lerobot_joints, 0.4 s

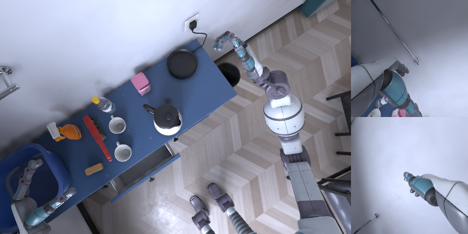R joints 43 34 9 111 85 -35 33, 755 -310 1250, 43 90 -3, 81 -37 45, 0, tips 83 118 98, 33 101 130, 7 105 137. L joints 45 42 11 117 72 -53 77, 724 320 1279, 38 -92 -6, -92 -39 3, 119, tips 21 13 152, 30 -130 154, 6 -130 154. Torso joints 473. Camera 601 -46 1855, 12 -8 -99, -56 -83 0
{"right_j1.pos": 42.7, "right_j2.pos": 34.3, "right_j3.pos": 9.1, "right_j4.pos": 110.8, "right_j5.pos": 85.4, "right_j6.pos": -34.6, "right_j7.pos": 32.7, "right_grip.pos": 0, "right_thumb_x.pos": 83.0, "right_thumb_y.pos": 117.8, "right_thumb_z.pos": 98.2, "right_index_x.pos": 33.1, "right_index_y.pos": 100.6, "right_index_z.pos": 129.7, "right_middle_x.pos": 6.6, "right_middle_y.pos": 104.8, "right_middle_z.pos": 137.3, "left_j1.pos": 44.7, "left_j2.pos": 42.4, "left_j3.pos": 10.8, "left_j4.pos": 117.4, "left_j5.pos": 72.3, "left_j6.pos": -52.5, "left_j7.pos": 77.4, "left_grip.pos": 100, "left_thumb_x.pos": 21.4, "left_thumb_y.pos": 13.5, "left_thumb_z.pos": 151.9, "left_index_x.pos": 29.9, "left_index_y.pos": -129.6, "left_index_z.pos": 153.6, "left_middle_x.pos": 5.8, "left_middle_y.pos": -130.1, "left_middle_z.pos": 154.5, "t1.pos": 473.1}

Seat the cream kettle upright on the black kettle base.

{"right_j1.pos": 51.2, "right_j2.pos": 30.9, "right_j3.pos": 0.2, "right_j4.pos": 97.2, "right_j5.pos": 99.9, "right_j6.pos": -47.8, "right_j7.pos": 18.1, "right_grip.pos": 0, "right_thumb_x.pos": 83.0, "right_thumb_y.pos": 117.8, "right_thumb_z.pos": 98.2, "right_index_x.pos": 33.1, "right_index_y.pos": 100.5, "right_index_z.pos": 129.6, "right_middle_x.pos": 6.6, "right_middle_y.pos": 104.7, "right_middle_z.pos": 137.3, "left_j1.pos": 44.6, "left_j2.pos": 42.4, "left_j3.pos": 10.8, "left_j4.pos": 117.4, "left_j5.pos": 72.4, "left_j6.pos": -52.5, "left_j7.pos": 77.2, "left_grip.pos": 100, "left_thumb_x.pos": 21.4, "left_thumb_y.pos": 13.5, "left_thumb_z.pos": 151.9, "left_index_x.pos": 29.9, "left_index_y.pos": -129.5, "left_index_z.pos": 153.6, "left_middle_x.pos": 5.8, "left_middle_y.pos": -130.1, "left_middle_z.pos": 154.5, "t1.pos": 473.6}
